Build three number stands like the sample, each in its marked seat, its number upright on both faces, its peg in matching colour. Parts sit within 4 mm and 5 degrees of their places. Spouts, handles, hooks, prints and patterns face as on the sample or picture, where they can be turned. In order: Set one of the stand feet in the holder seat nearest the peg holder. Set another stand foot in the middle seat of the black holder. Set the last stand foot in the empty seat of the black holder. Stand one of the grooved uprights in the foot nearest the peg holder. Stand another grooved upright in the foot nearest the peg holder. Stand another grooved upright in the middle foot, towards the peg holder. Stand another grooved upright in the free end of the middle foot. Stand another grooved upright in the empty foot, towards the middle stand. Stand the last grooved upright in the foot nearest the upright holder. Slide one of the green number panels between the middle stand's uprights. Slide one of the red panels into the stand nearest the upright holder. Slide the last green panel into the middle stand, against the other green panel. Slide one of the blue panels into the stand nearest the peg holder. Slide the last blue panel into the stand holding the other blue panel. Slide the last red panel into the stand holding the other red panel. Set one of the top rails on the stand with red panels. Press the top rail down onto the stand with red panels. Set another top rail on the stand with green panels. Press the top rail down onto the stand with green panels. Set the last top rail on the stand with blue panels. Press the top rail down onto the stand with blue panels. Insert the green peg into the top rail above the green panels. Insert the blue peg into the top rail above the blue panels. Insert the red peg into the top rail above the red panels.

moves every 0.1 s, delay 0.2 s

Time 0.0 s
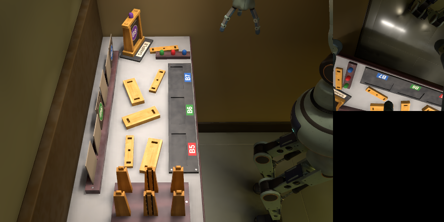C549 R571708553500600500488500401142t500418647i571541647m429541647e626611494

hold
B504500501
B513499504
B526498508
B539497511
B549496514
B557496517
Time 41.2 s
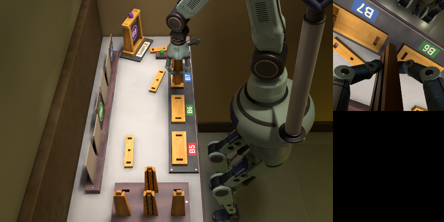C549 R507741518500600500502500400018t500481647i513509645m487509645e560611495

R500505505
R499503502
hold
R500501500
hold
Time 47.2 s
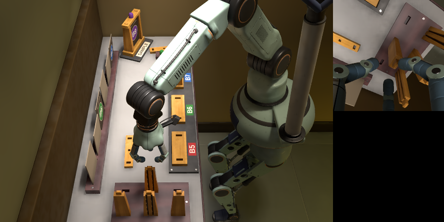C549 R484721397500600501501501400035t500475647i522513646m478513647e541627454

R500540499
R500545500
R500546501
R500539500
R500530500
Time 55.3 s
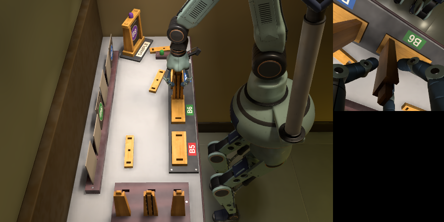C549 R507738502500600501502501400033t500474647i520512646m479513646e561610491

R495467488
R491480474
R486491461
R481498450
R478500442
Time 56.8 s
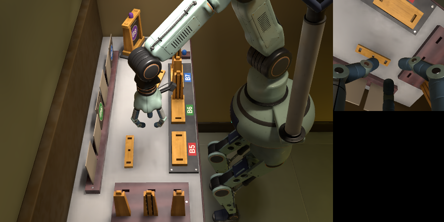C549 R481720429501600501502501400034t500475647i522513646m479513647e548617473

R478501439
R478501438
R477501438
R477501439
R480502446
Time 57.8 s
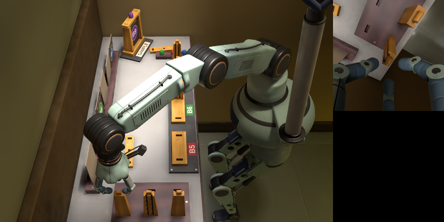C549 R461723372500600501501501400034t500475647i522513646m479513647e524660433

R499545501
R499547500
R500540500
R500532500
R500518500
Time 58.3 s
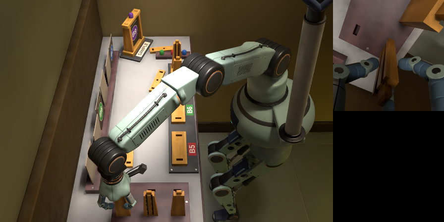C549 R461746371500600501501501400034t500475647i522513646m479513647e522667431

R500510500
hold
hold
hold
Rt500505500i496497500m504497500
hold
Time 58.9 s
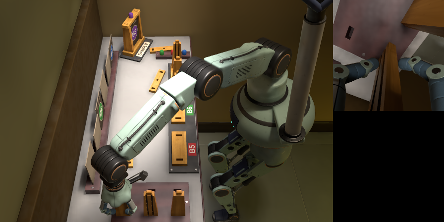C549 R461753371500600501501501400034t500475647i522513646m479513647e521670431

Rt500505500m505497500
Rt500505500i496498500m505497500
Rt500501500i496498500
Rt500502499i499500500m502499499
Rt500505498i496497498m505497497
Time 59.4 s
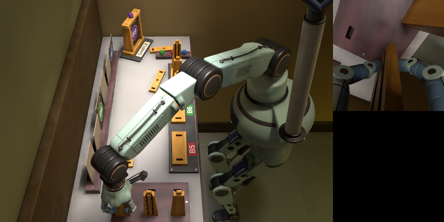C549 R461753371500600501501501400023t500480647i517510647m484510647e521670431

Rt500507497i495496497m506496496
R500500500t500507497i494496497
R500496500t500507497i496497498m503496498
R500489500i498497498m502496499
R500476500i499496499
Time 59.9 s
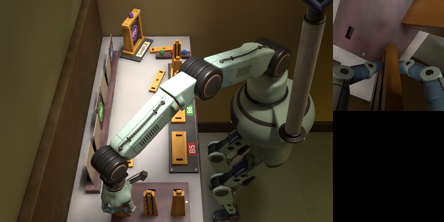C549 R461753371500600501501501400017t500481647i513509645m488509645e521670431

R500465500
R501457502i500496499m501495499
R502456505
R506463515
R512473527
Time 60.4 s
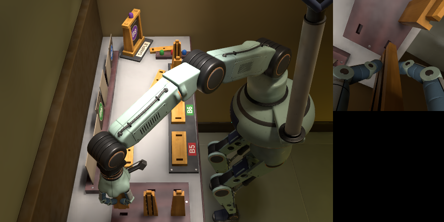C549 R461736372500600500501500400016t500481647i512509645m489509645e523664432

R519484541
R523493550
R525498556i501496500m500495499
R526500556
R527500558
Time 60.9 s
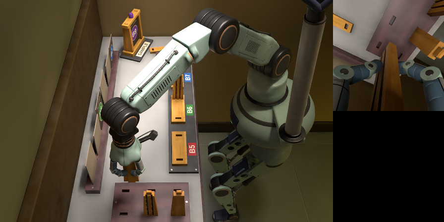C549 R470726391499600500501500400016t500481647i513509645m489509645e530640446

R527500557
R527500558
R527500558
R526501557
R526503556
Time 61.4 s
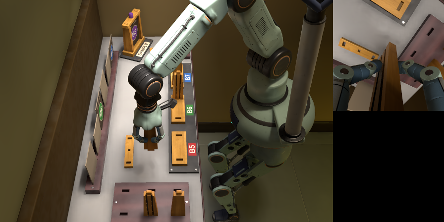C549 R484725423499600500501500400017t500481647i513508645m489508645e544620466

R526509557
R526516557501501499500t500508497m499495500
R525526555
R525533554
R521533546
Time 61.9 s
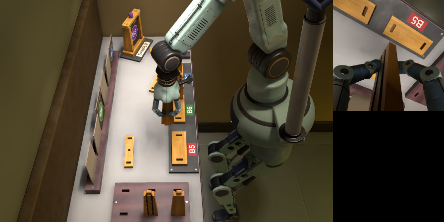C549 R498731454500600500500500400017t500481647i513508645m488508646e557612481

R517529538
R510519524
R505510512
R502505504
R501503501
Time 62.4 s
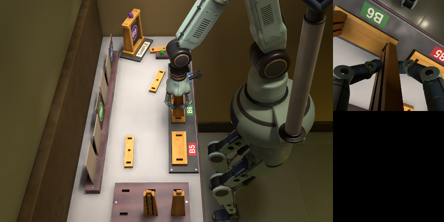C549 R507745473500600500500500400017t500480647i513508645m488508646e557611485

hold
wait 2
R499500499
R499501499
R499501499500499500500
R500501500
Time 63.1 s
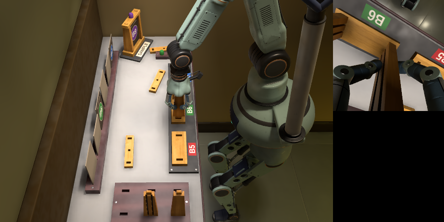C549 R507746474500600501500501400017t500480647i513508645m488508646e556612485

R500504500
R500507500
R500509500
R500511500
R500513500
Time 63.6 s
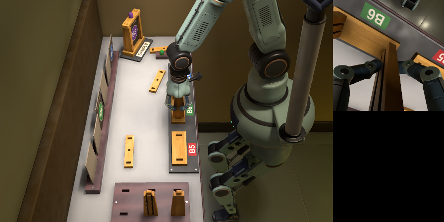C549 R507748474500600501501501400017t500481647i513508645m488508646e554613485

R500515500
R500516500
R500516500t500507497i497497498m504497497
R500516500
R500515500
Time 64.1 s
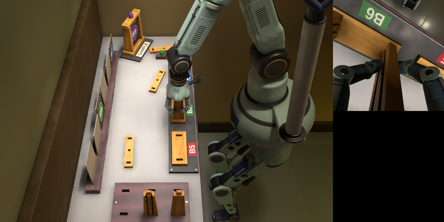C549 R507751474500600501501501400017t500481647i513508645m488508646e550614484

R500511500
R501507499
R501503499499500500500
R500500500
R500500500
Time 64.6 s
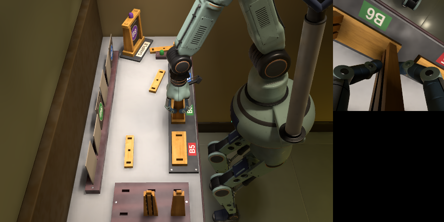C549 R507751474500600501501501400015t500481647i512509645m490509644e551614484

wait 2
Rt500504499i499499500m500498500
Rt500501500i500500501m501500500
Rt500498500i502501500m498501500
R500500500t500496500i504502500m496502500
R500496500t500494499i507503500m491504501
R500490500t500496499i507503501m491503501
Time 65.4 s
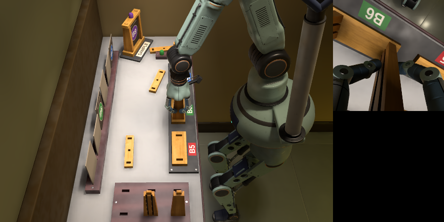C549 R507751474500600501501501400018t500479647i512510645m490509644e551614484

R500477500i506502501m493502501
R501465500i504501501m495501501
R501457500t500501500m497500501
R500454499
R499458496
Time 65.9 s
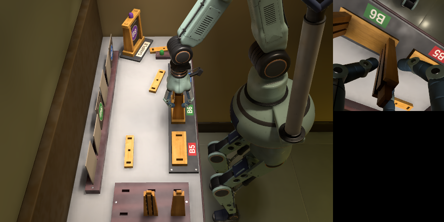C549 R507739474500600500501500400033t500474646i521513646m480513646e560610486

R497466490
R494478477
R491489463
R488497451
R486500442
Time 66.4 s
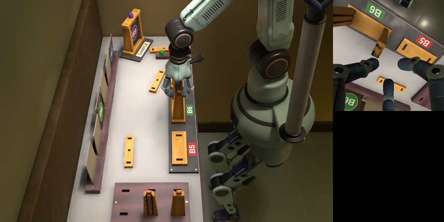C549 R506721466499600501501501400034t500475646i521513646m479512646e574607489

R485501439
R485501437
R485501437
R485501439
R485501437
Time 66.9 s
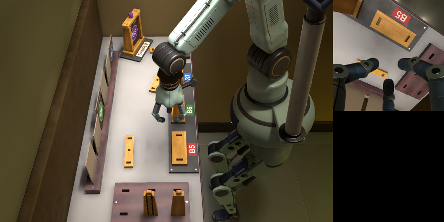C549 R498720435500600501501501400034t500475646i521513646m478512646e560611479

R485501438
R485501439
R485501438
R485501437
R485501439
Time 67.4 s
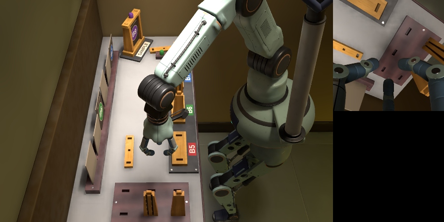C549 R490720401500600501501501400034t500475646i521513646m478512646e546621461

R487501447
R490503458
R494510473
R496519486
R498530495
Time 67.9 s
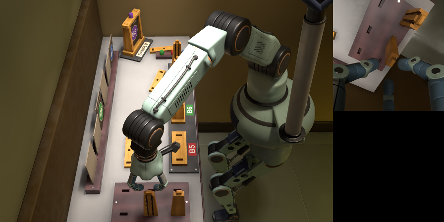C549 R484722373500600501501501400034t500475646i521513646m478512646e537637441

R499540499
R500545500
R500545500
R500540501
R500531501
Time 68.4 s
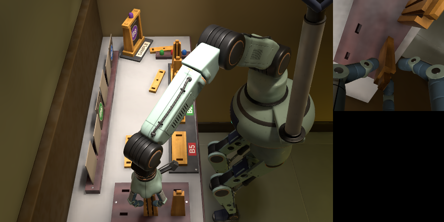C549 R483741371500600501501501400034t500475646i521513646m478512646e534645435

R500517500
R501509500
hold
R500501500
hold
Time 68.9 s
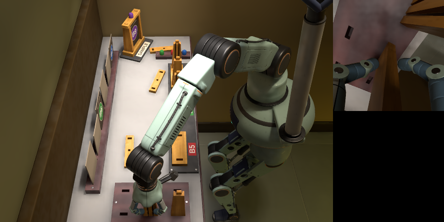C549 R483753371500600500501500400034t500475646i521513646m478512646e532650433

hold
Rt500504500i497498500m504498500
hold
Rt500504500i497498500m504498500
Ri497498500m504498500
Rt500499500i497498500m504498500
Rt500499500i497498500m503498500
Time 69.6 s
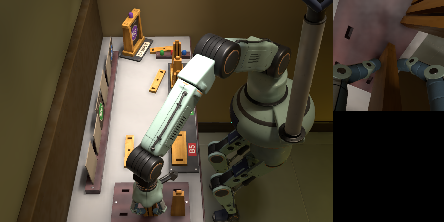C549 R483753371500600500501500400027t500478647i519511646m482511646e531651433

Rt500503499i499499499m501499499
Rt500507498i495497497m505497497
R500499500t500507498i495497497m505497497
R500495500
R500489500t500506498i498497499m502497499
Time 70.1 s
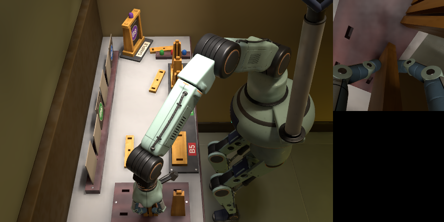C549 R483753371500600500501500400020t500479646i515509645m486509646e532651433

R500477500m502497499
R500466500
R500457501
R501456505
R505463515
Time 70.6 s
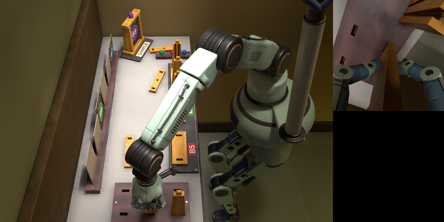C549 R483743371500600500501500400016t500480647i512508644m489509645e533647435

R508472527
R512483541
R516493551
R518498558
R518500559
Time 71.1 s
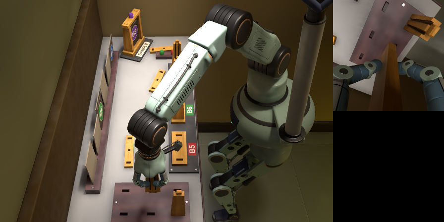C549 R487726382500600500501500400016t500480647i512508644m489509645e539633446

R518501559
R518502558
R518508559
R518517560
R518527559
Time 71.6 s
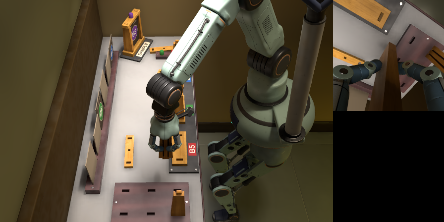C549 R496726414499600499501499400016t500480647i512508644m489509645e550617466

R517533556
R515533549
R512528539
R507518524
R504509511
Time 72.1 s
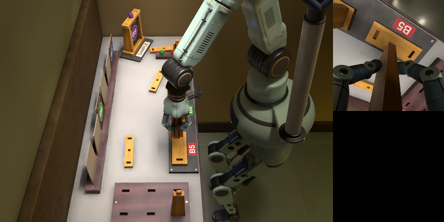C549 R506740445500600500501500400016t500480647i512508644m489509645e555613477

R502505504
R500503501
hold
hold
hold
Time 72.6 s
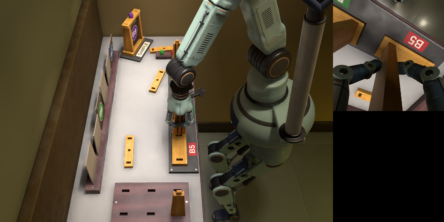C549 R508746452500600500501500400016t500480647i512508644m489509645e553613478

R500500500500501500500
R500501500500502500500
R499501500501502500500
R499501500
R500504500
R500508501
